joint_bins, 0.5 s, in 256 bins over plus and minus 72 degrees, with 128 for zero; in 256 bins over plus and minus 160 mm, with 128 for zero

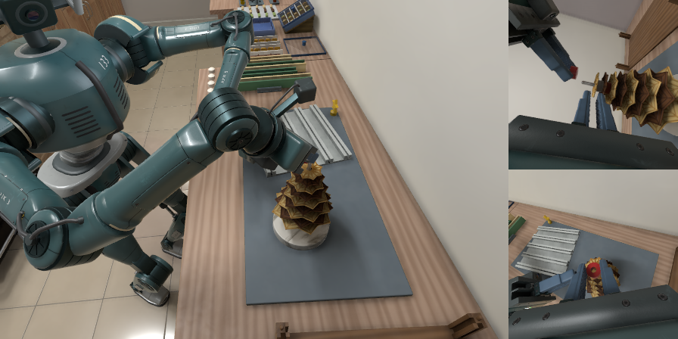R joints 85 16 -50 66 -99 78 -16, 631 -9 281, 35 63 -70, 87 -49 0, 23. L joints 98 30 -111 113 -9 -67 21, 587 29 223, 96 -28 0, 0 -1 -100, 11. Torso joints 333. Base. Camera 701 -381 635, -29 62 -73, 92 39 -4

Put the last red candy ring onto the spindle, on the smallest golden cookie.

128 125 127 124 127 126 127 47 128 128 128 128 128 128 128 26 128 128 128 128
